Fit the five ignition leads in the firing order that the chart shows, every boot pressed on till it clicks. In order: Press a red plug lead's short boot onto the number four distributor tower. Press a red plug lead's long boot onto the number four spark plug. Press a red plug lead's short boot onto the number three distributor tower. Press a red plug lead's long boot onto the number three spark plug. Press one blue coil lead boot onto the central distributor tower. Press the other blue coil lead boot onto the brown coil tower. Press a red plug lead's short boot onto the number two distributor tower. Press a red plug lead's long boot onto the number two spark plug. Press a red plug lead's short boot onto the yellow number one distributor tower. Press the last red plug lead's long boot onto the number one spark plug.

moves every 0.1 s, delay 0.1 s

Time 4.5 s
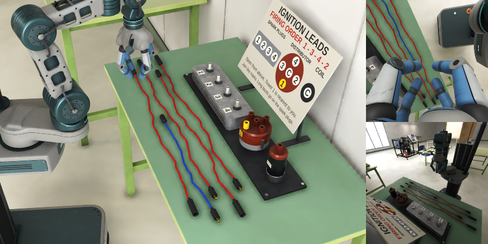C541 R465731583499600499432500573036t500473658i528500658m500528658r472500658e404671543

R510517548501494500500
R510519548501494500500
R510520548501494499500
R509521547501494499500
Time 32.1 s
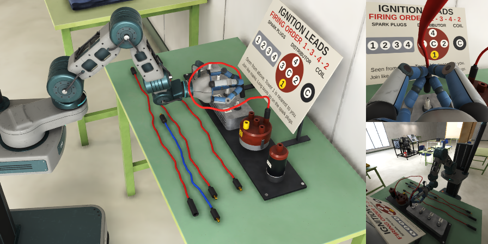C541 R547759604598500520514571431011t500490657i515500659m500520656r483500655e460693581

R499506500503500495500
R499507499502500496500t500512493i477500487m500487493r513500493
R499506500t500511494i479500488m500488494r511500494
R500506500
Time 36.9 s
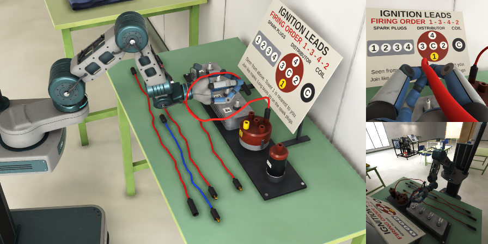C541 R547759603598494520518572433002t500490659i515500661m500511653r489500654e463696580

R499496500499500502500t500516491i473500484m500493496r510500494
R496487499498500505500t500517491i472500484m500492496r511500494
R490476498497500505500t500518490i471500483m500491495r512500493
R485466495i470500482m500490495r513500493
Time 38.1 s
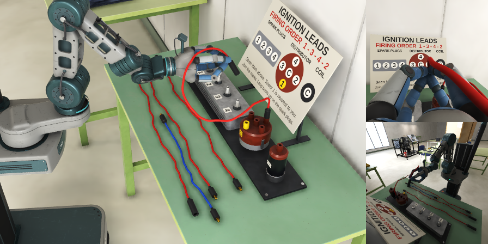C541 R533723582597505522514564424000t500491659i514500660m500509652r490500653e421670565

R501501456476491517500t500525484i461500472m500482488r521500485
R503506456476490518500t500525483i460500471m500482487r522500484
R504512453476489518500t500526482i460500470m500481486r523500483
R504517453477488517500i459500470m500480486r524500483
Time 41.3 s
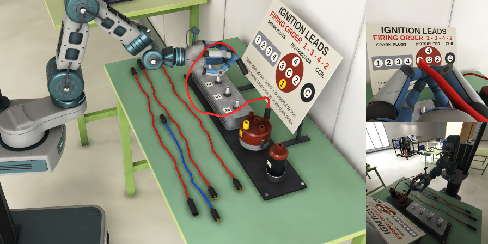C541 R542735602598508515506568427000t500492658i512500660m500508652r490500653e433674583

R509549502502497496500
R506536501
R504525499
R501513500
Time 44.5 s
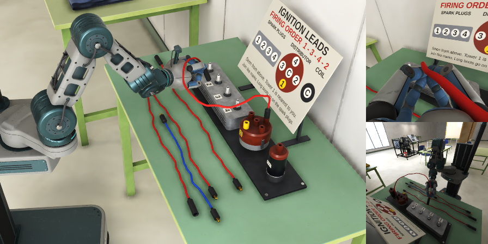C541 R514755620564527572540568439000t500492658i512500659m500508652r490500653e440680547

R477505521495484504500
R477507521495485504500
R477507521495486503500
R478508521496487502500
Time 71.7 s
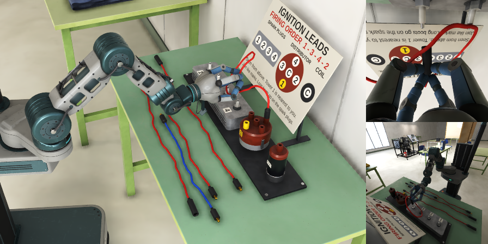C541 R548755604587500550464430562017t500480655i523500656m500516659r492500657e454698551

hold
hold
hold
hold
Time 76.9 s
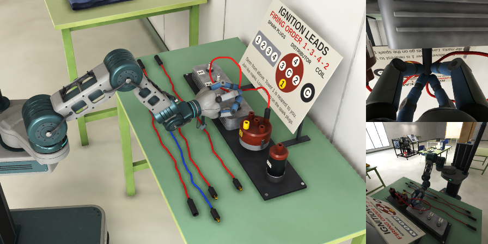C541 R548769602586499550464429560017t500480655i523500656m500516659r491500657e459709549

R500504500t500499499i493500496m500495493r498500495
Rt500490502i506500501m500512498r480500500
Rt500489502i508500501m500515499r477500501
Rt500489503i509500502m500514500r478500502
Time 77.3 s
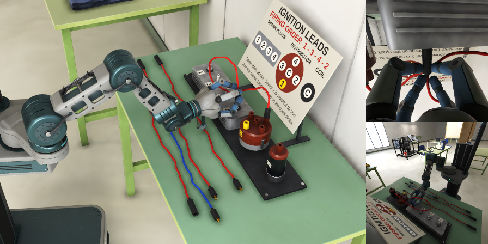C541 R547769602586499550464429560028t500475656i525500656m500522657r482500656e459709550

Rt500495501m500507500r491500501
Rt500500501i502500500m500501500r499500500
Rt500502500i499500500r502500500
hold
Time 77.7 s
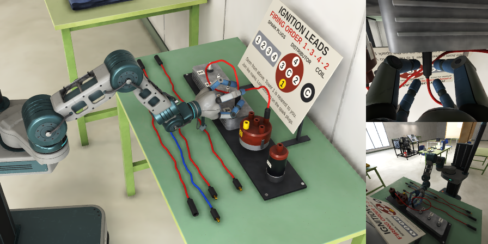C541 R548770602586499550464429560044t500468658i532500658m500531657r468500657e459709550

hold
hold
hold
R488499493t500503499i497500499m500498499r502500499
R476498486500500501500t500507497i489500496m500490496r510500496
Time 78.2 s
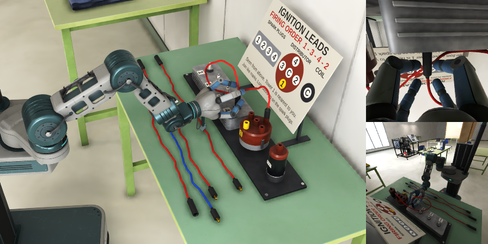C541 R547770602586500551464429560042t500470658i530500658m500530657r469500657e459709550

R468493478501501507500t500502499i496500499m500497499r503500499
R466489477503501514500t500506498i490500496m500491497r509500497
R471486478504503522500t500498502i503500502m500503502r498500502
R478485478505506528500t500502500i497500499m500497500r503500500
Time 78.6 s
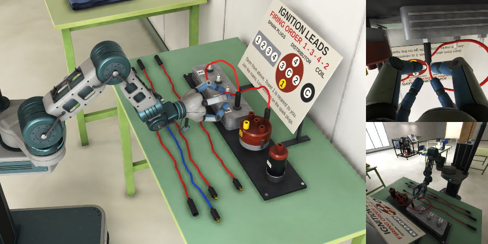C541 R534767593586511549476423559029t500476656i522500655m500523655r476500655e452699544

R483485478505508531500t500497501i505500502m500505502r495500502
R487485476505510531500t500498501i504500502m500503502r497500502
R491484473505512531500
R494485474504514530500
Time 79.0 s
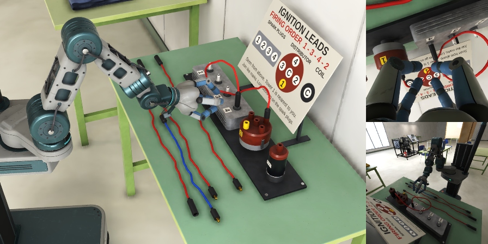C541 R527762583579545541519418553035t500473657i526500657m500527657r473500657e435678539

R498486473503515529500i501500500
R501487471503516529500
R505489469502517528500
R507491469501519527500
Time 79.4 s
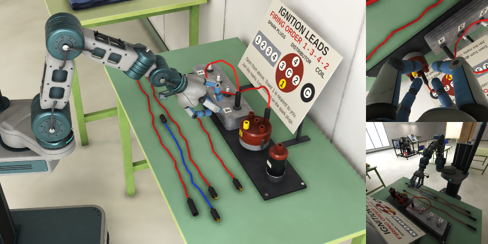C541 R526757571561574528562433541036t500472658i527500657m500527658r472500658e426673535

R510495469500520527500
R512498469499520526500
R514502468498521525500
R516506469496521524500
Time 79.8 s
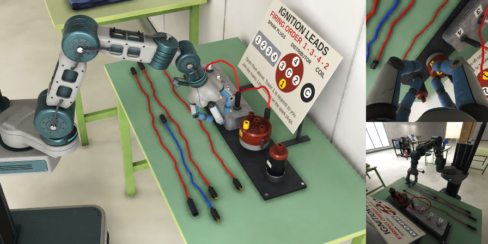C541 R529756557535593514591463518036t500472658i527500657m500527658r472500658e436675537

R518513469495522523500
R518520469495524522500
R517532470497527515500
R517543471498528508500
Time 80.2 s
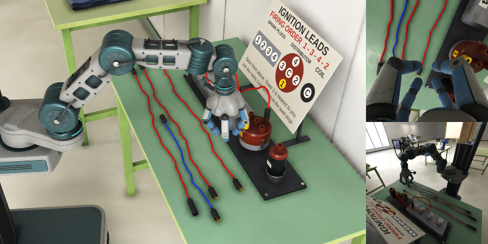C541 R536762543505600501599495487036t500472658i527500657m500527658r472500658e458688541

R513547477498521503500
R509546486499513500500
R504537493499506499500
R501526497
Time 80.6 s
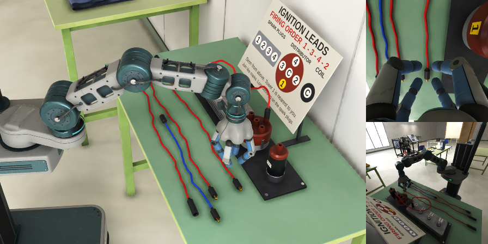C541 R541783535500600499592500461036t500472658i527500657m500527658r472500658e470703540

R501513499
hold
R500500500
hold
R500502500
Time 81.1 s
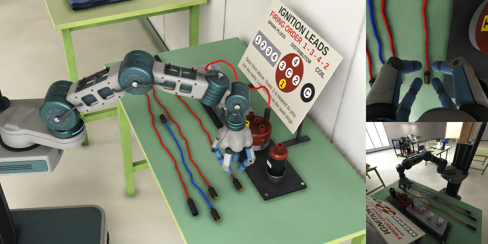C541 R541786534501600498592499461036t500472658i527500657m500527658r472500658e471703540

R501510499501501501500
R502519498502501501500
R502522498
R501519499
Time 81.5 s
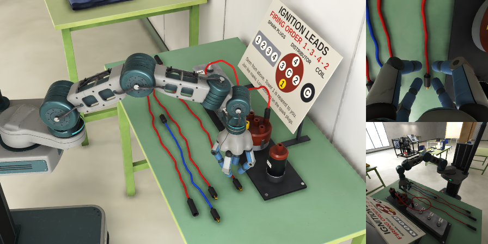C541 R541791534500600500592500460036t500472658i527500657m500527658r472500658e472706539

R500514500
R500510500
R500505500
hold
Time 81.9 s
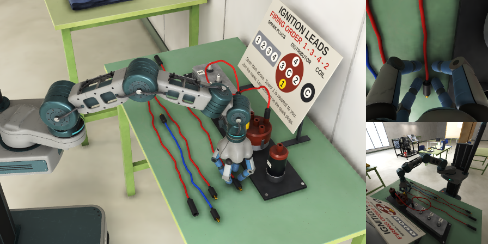C541 R542797534500600500592500460036t500472658i527500657m500527658r473500658e473709539

hold
Rt500505500i495500500m500495500r505500500
hold
Rt500506500m500494500r506500500
Rt500505500i495500500m500494500r505500500
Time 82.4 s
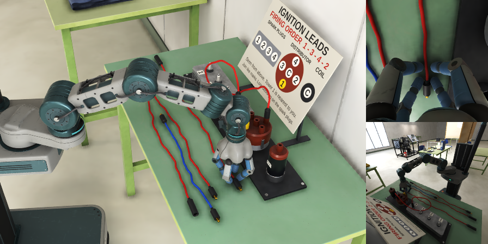C541 R542797534500600500592500460028t500477658i523500657m500524658r476500658e473709539

Rt500505500i495500500m500495500r505500500
Rt500505500i495500500m500494500r505500500
Rt500505500i495500500m500495500r505500500
Rt500505500i495500500m500495500r505500500
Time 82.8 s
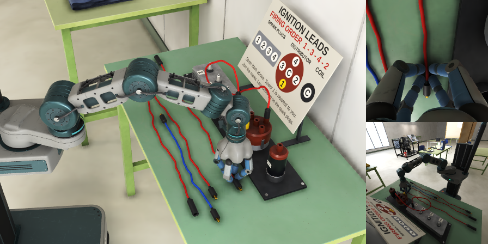C541 R542797534500600500592500460016t500483658i518500657m500517658r482500658e473709539

Rt500506500i495500500m500494500r506500500
Rt500506499i494500499m500493499r507500499
Rt500507499i493500499m500492499r508500499
Rt500503498i496500498m500495498r504500498
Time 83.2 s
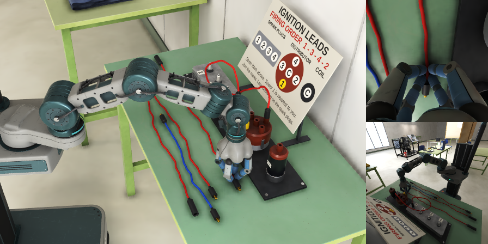C541 R542797534501600500592500460010t500487659i517500659m500516660r484500660e473709539

Rt500512494i482500491m500482491r518500491
Rt500521488i469500481m500469480r531500481
Rt500527483i461500472m500461471r539500472
Rm500462472
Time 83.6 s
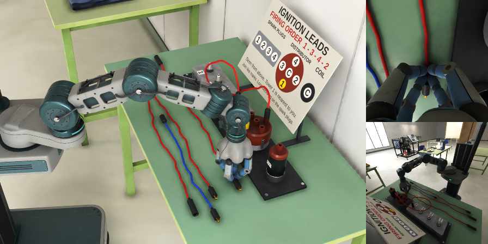C541 R542797534501600500592499460007t500488658i515500659m500514659r488500658e473709539

Ri463500473
hold
hold
R498489501
R498473502e494490498
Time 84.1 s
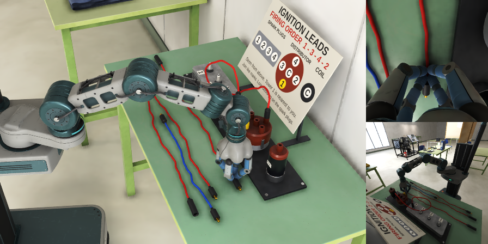C541 R542797534500600500592500460006t500488658i515500658m500514659r488500658e473709538

R498456505500504500500
R496447507500509500500
R495441514500516500500
R493439520500523500500
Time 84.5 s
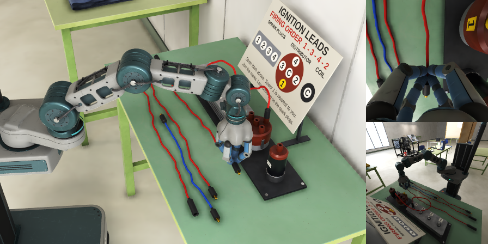C541 R541777537501600500588499452006t500488658i515500658m500514659r488500658e470702539

R493442525499528498500
R493447529497529494500
R494458530495527487500
R495469528493524480500
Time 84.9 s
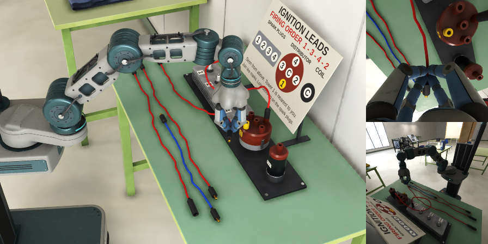C541 R538754547508600497562492422006t500489658i515500658m500514659r488500658e463691548

R497476524495521476500
R499480522498519473500
R501484520503518472500
R503488521508516472500
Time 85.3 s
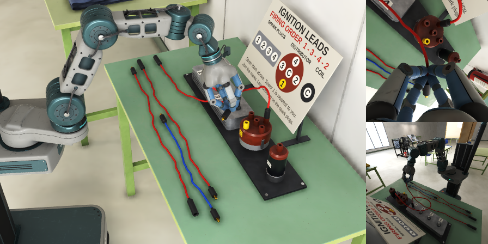C541 R538744557540590485528473408006t500489658i515500659m500514658r488500658e444677555

R505491519512513472500e469489491
R506494517515511473500e475493489
R507496515519509474500e482495490
R509499515521507475500e489497491
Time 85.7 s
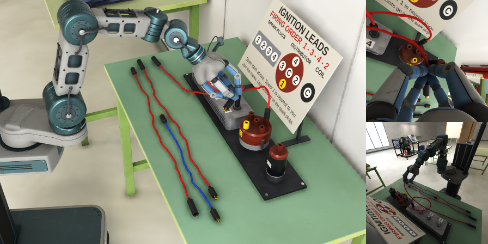C541 R541739565570570490500487401006t500489658i515500659m500513658r488500658e431672553

R511501513524505477500
R511503510526503479500
R512506509527501480500m500463473
R512508509528498482500
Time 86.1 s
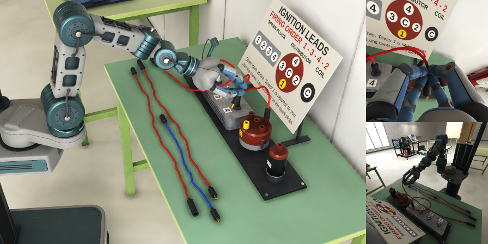C541 R546739571589545506494524403005t500489658i515500659m500513658r488500658e429672550

R513509507529496484500
R513510505529495485500t500524484
R515514505525495485500
R516518504519495485500
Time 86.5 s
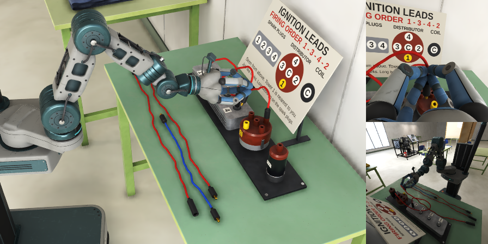C541 R552742575596517524509562422004t500490657i515500658m500513658r488500658e440676547

R514520503511497489500
R511520501505499494500
R507512502
hold
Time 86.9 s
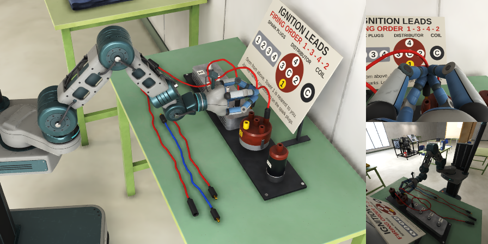C541 R557750577596500528520571432004t500490657i514500658m500513658r488500658e456688547

R500500500
hold
hold
hold
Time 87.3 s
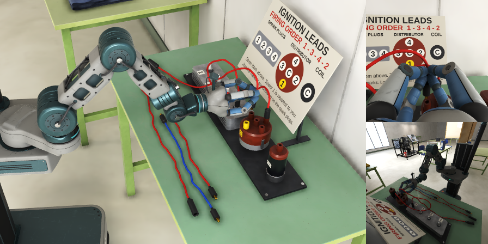C541 R557750577596500528520571432004t500490657i514500658m500513658r488500658e457690547

hold
R498502499500500498500
R497504498500500496500
R496505498500500495500
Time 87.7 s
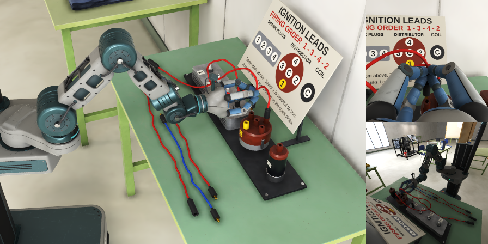C541 R557750576596498528521570432004t500490657i514500658m500513658r488500658e457690547

R497504499500500495500
R499505500
R501506501
R503505501
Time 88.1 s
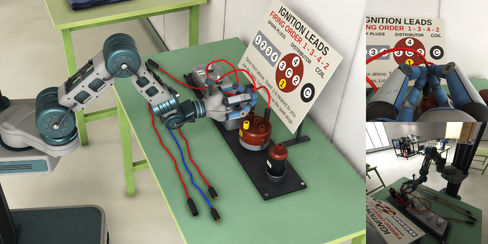C541 R556753576596493528525569432004t500490657i514500658m500513658r488500658e460694546

R503506501
R501508500
R499509500
R498512500
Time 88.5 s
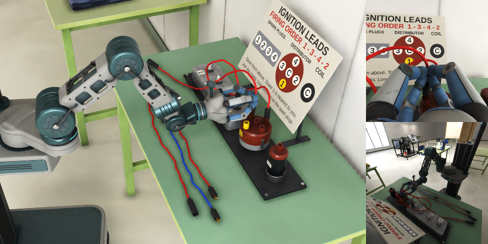C541 R557755576596492528525569432004t500490657i514500658m500513658r488500658e461696547

R499514500
R500515500
R500517499r535500474
hold
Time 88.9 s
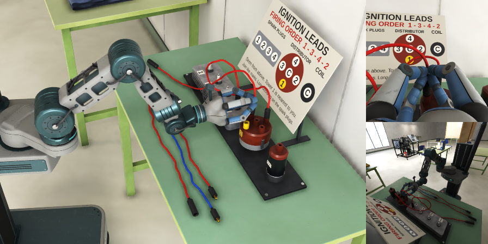C541 R557757577596491528526569433004t500490657i514500658m500513658r488500658e463699547

R500513499
hold
hold
R500508499
R500503499
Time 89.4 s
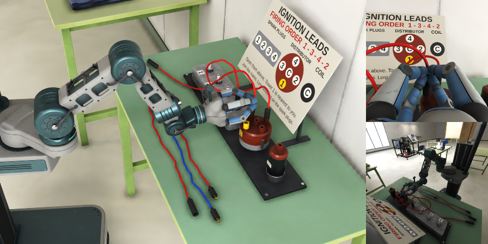C541 R556757576595490528527569433004t500490657i514500658m500513658r488500658e463700547

R500499499
R500496500
R500496500
hold
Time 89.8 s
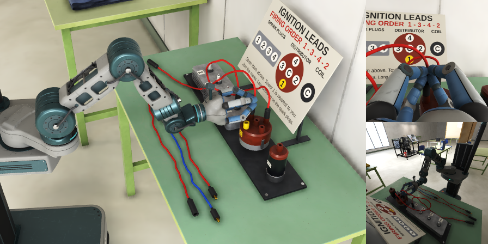C541 R556757576596493528525569432004t500490657i514500658m500513658r488500658e462698547

hold
R501503500
R501507500500500499500i464500474
R500507500t500515489i473500481m500473481r525500482
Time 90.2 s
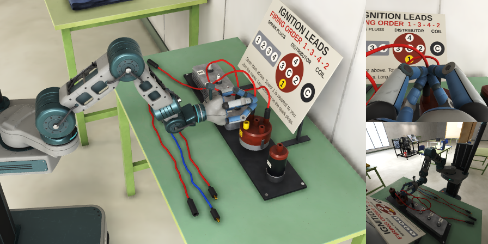C541 R557757576596493528525569432004t500490657i514500658m500513658r488500658e462698547

Rt500500496i492500493m500493493r506500493
Rt500489500i506500499m500508499r491500499
Rt500487501i508500499m500510499r489500500
Rt500487503i509500501m500511501r488500502
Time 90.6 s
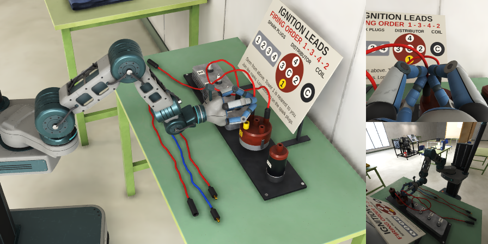C541 R557757577596491528526569432012t500485655i516500657m500516656r485500656e463699547

Rt500494501i505500501m500509501r489500502
Rt500500501m500509502
Rt500502500m500509502r495500501
Ri499500500m500509502r501500500
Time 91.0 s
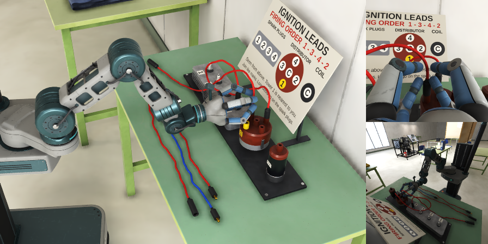C541 R556757577596492528526568432025t500476658i523500658m500520656r474500658e463698547

Rr504500500
Rm500507502
Rm500506502r504500500
R499505499t500494500i506500500m500512501r497500499
R488504496t500491500i509500500m500516501r493500499
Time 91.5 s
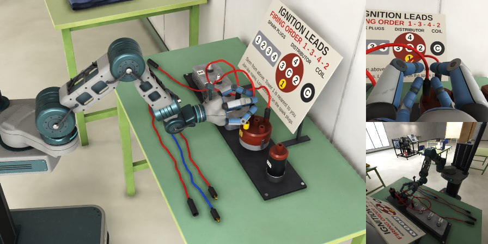C541 R556757576596493528525568431028t500477658i522500658m500524657r475500658e463698547

R475501493500499501500m500516500r492500498
R463493494497496505500m500512500r495500499
R457485497492493510500m500499500r499500500
R458482502486489515500m500493500
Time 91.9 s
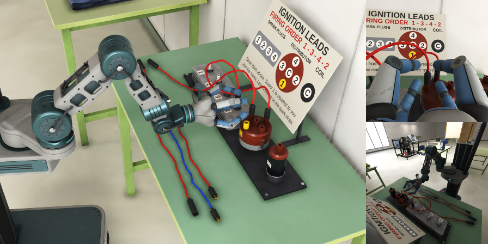C541 R545756574595499531524567430053t500469658i531500658m500540658r468500657e457693543

R463482509481485518500m500492500
R466481517479483519500
R466481524478482519500
R467482532478481518500
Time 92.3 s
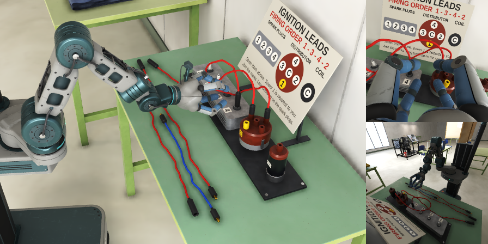C541 R529749579583532545525551418045t500469658i531500658m500533658r469500657e432677533

R467483537478480517500m500499500
R468485543478480516500
R468487549477479514500
R469490554477479513500e509501522
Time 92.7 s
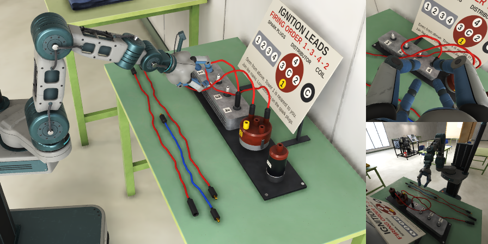C541 R514743596558564550540531414044t500469658i531500658m500532658r469500657e418671533

R470493558478480513500
R471497560479480512500
R473501562480480511500
R474505562481480510500
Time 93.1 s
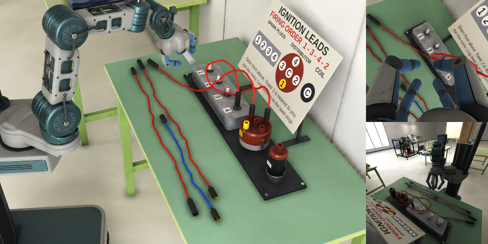C541 R501741620532586539562513422044t500468658i531500658m500532658r469500657e424672546

R475508562481481509500
R476512562481481509500
R476515562482481508500
R478520560483480507500
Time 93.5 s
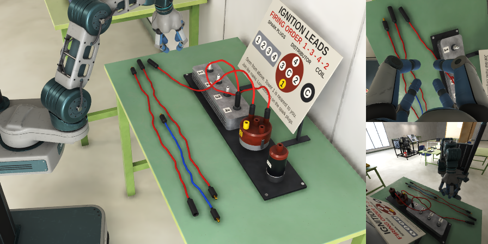C541 R489745646511598519581503441044t500469658i531500658m500532658r469500657e436678573

R479525558485480506500
R480531556489480504500e507538567
R481537552494480502500
R484543545498481500500
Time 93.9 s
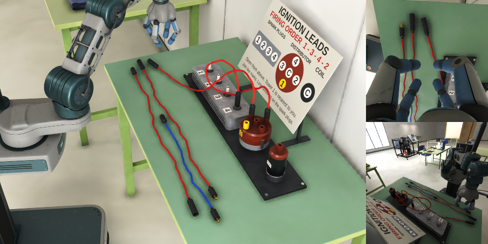C541 R480757670500600501595500468044t500469658i531500658m500532658r469500657e441691605

R487548538500482500500
R491549528501488499500
R495546517501494499500
R498537508
